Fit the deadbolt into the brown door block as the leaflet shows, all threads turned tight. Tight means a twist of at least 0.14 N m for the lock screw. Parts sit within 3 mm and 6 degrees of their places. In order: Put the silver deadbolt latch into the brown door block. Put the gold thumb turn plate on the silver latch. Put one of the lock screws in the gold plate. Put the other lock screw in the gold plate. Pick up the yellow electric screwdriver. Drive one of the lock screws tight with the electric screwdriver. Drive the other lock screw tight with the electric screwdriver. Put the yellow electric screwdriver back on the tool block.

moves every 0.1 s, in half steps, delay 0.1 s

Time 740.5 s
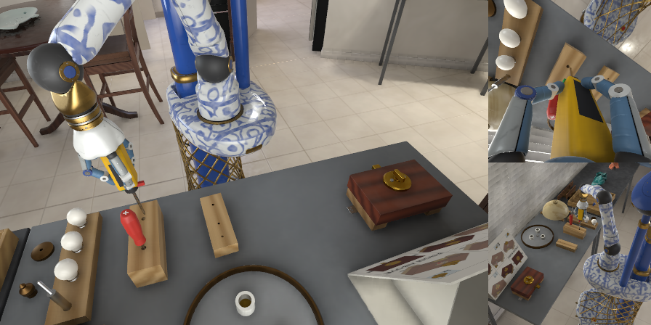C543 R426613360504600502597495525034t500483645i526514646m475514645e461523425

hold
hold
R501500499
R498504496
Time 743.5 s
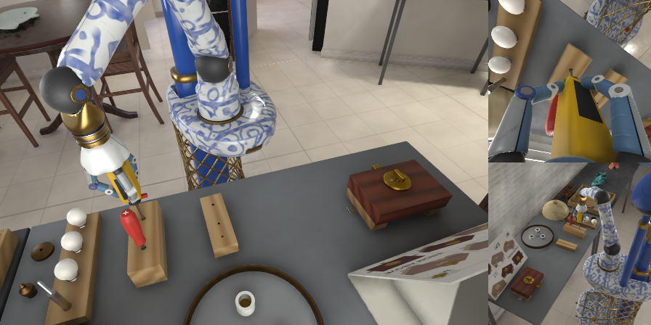C543 R426623359502600501597498526034t500483645i526514645m475514645e461525422

R500502500t501519490i460484474m539485475
hold
hold
R500514500
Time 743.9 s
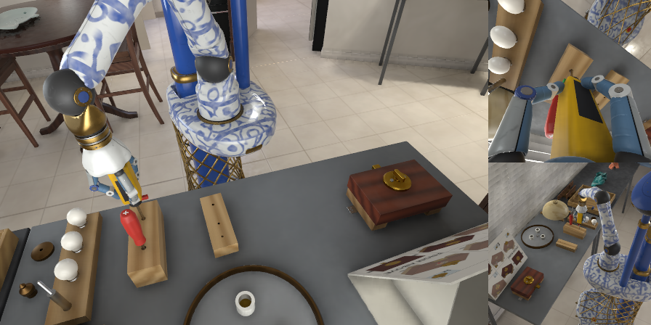C543 R426623359502600501597498526034t500483645i526514645m475514645e461525421

R500530500503500500500
R500536500
R500532500
R500518500
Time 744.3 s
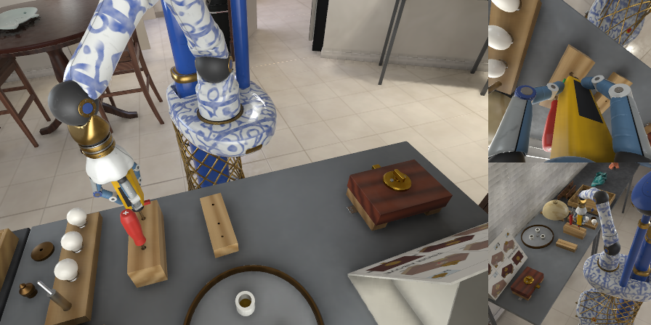C543 R426630359502600502597497526034t500483645i526514645m475514645e460527418

hold
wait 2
R500500500t500510496i477490490m522491491
Rt500501500i499500500m501500500
Rt500499500i500501500m499500500
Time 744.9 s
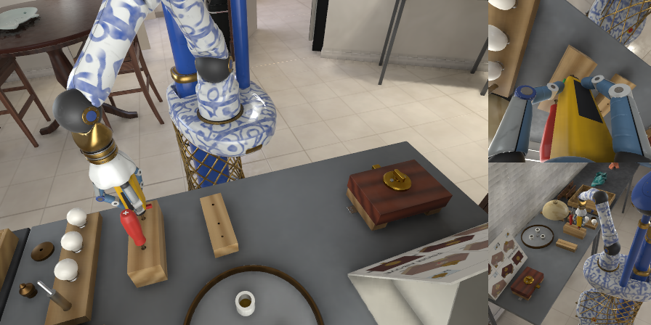C543 R426632358502600502597498526037t500482645i527515646m473515646e459528417

Rt500499500i501501500m499501500
Rt500498500
Rt500498500i501501500m499501500
Rt500485500i507505500m493505500
Rt500485501i509506500m491506501
Rt500488501i506504501m494504501
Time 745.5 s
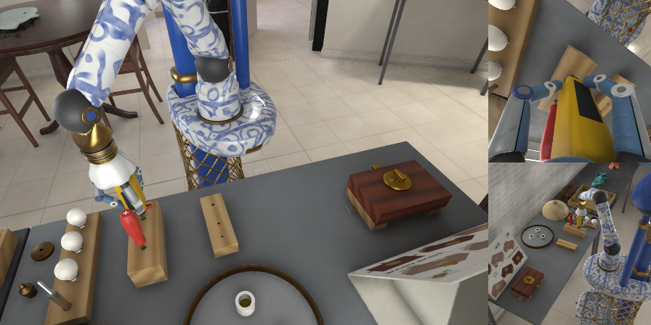C543 R426632358502600502597497526051t500472646i532518646m469518646e459528417

Ri500501500m499501500
Ri497499500m502499500
Ri496498500m503498500
Rm503498500
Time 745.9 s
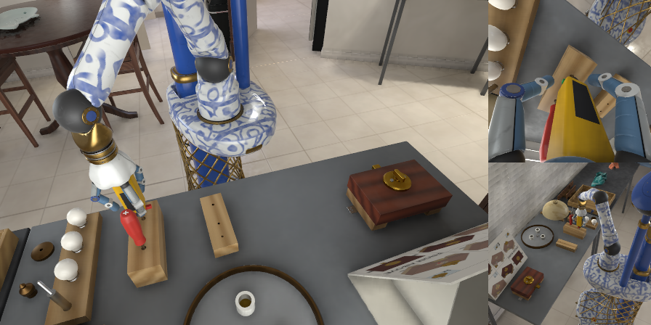C543 R426632358502600502597497526060t500464647i534520646m466520646e459528417

hold
hold
R507494504
R513486507t500497500i502501500m498501500
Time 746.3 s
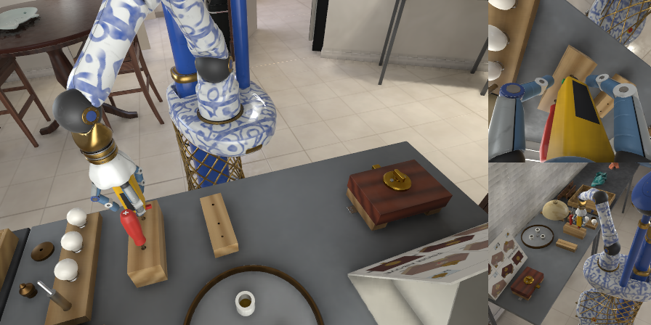C543 R427631359502600502597497526057t500464647i532518647m468518646e460527418

R512470505t500494500i505503500m496503500
R504452501
R500430500
R500412500
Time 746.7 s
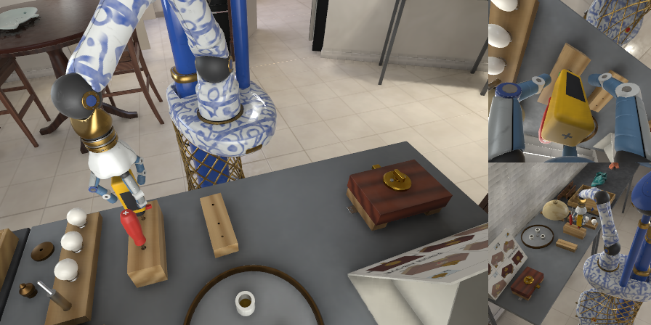C543 R428621359502600502597498526067t500458647i536521647m465521646e461524423

R500406500m499500500
R502408504496498502500
R509418519475498512500
R516432536456500522500
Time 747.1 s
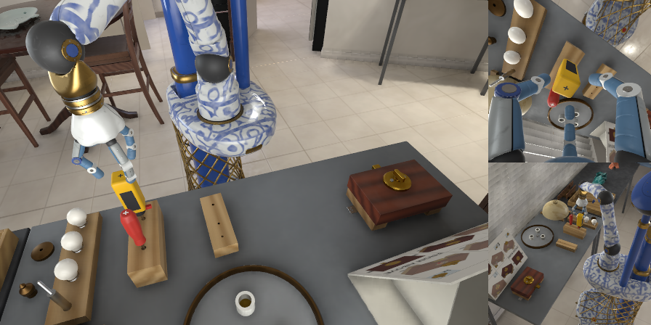C543 R429602361498600493596504526068t500458647i537521647m464521646e465518436

R516452539454502520500
R511470526467502516500
R506486511482500508500
hold
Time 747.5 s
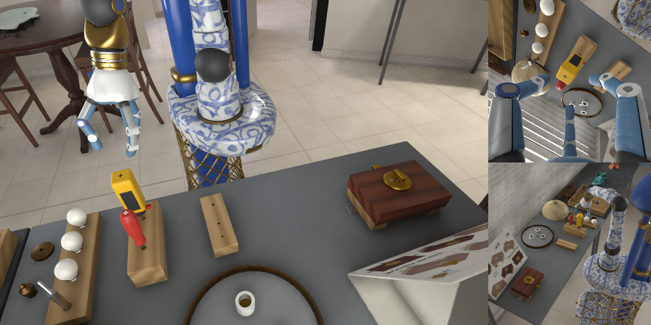C543 R431594366486594467595522522068t500458647i537521647m464521646e469514459

hold
hold
hold
hold
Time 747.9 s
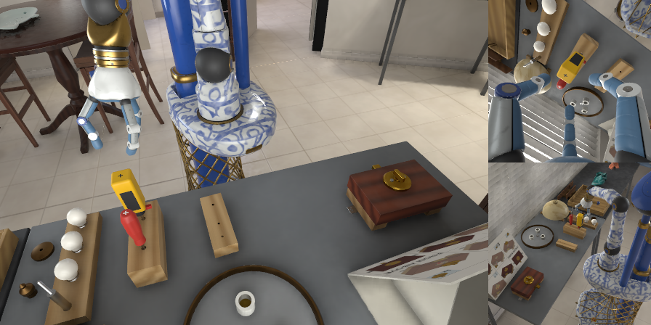C543 R431594366486594467595522522068t500458647i537521647m464521646e469514459

hold
hold
hold
hold
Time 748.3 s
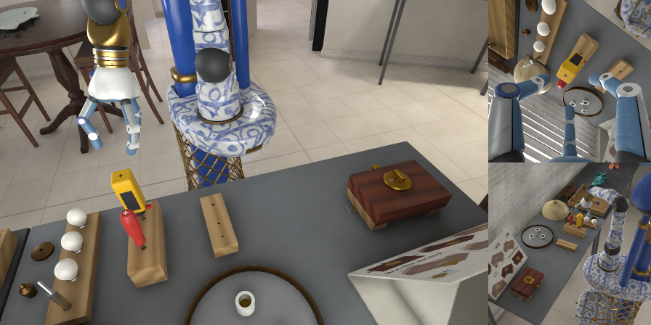C543 R431594366486594467595522522068t500458647i537521647m464521646e469514459

hold
